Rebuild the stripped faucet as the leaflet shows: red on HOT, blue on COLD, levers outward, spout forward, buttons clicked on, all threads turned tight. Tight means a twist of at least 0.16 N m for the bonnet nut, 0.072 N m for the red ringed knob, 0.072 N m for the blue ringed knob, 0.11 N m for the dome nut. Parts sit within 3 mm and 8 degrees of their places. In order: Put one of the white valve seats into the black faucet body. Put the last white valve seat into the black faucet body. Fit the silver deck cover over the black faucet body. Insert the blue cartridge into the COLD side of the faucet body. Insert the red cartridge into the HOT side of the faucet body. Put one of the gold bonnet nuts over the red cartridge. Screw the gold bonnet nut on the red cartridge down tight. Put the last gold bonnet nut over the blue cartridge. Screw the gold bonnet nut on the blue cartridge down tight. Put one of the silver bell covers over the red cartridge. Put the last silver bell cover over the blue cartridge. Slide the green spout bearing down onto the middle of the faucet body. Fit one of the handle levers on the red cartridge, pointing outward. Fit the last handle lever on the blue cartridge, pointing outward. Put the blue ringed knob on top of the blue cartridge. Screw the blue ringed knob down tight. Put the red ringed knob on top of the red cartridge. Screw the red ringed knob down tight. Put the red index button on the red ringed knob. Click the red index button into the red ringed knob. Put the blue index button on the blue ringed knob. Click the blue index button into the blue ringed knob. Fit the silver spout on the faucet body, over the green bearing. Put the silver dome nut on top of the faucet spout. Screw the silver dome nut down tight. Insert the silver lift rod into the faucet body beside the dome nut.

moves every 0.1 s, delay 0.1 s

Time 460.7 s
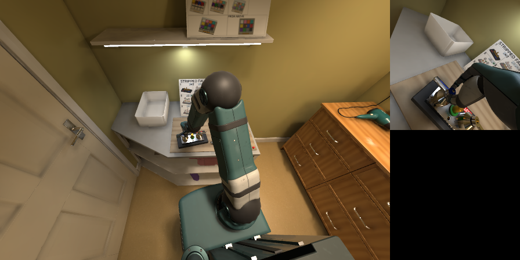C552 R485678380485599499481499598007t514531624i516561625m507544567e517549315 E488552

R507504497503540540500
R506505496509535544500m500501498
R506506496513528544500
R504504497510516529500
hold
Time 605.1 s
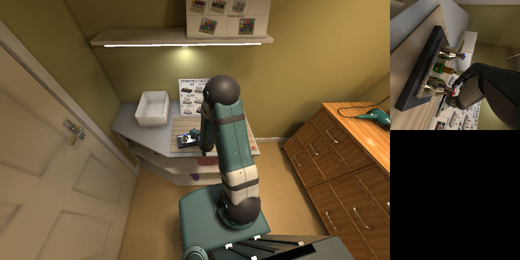C552 R509679384536559572411501545014t515527624i515567625m506544574e519557325 E488552

hold
hold
R500500500499501501500t500505500i500497500
R500500501497501501500
R500500501497501501500t500505500i500497500
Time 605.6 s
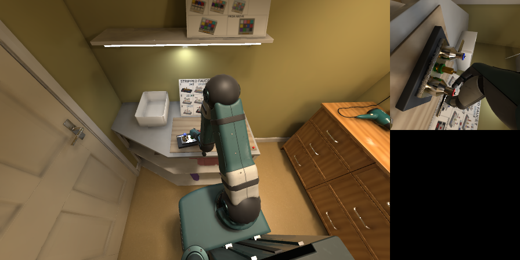C552 R509679384536560571411500545011t515529624i515565625m506544574e520557325 E488552

R500499500497502502500t500499500i500496500
R500499501495503503500t501500500i499501500
R500499502491505505500t501505499i501496499
R501497504480515514500t501511497i501492497m500500497
R502496507471527523500t501514496i502488497
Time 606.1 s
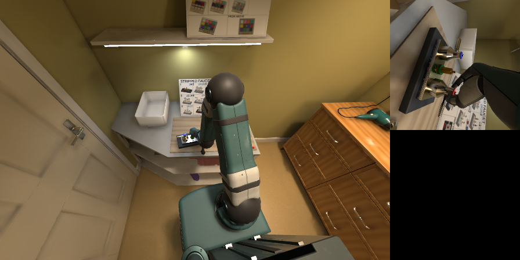C552 R509679384537571560414500552008t515531624i516564625m506544574e521554322 E488552

R503495507470536528500m500500497
R503496507475540530500m500500497
R504498505481544531500m500500497
R505499503487546531500m500500497
R507500501494546532500m500500497
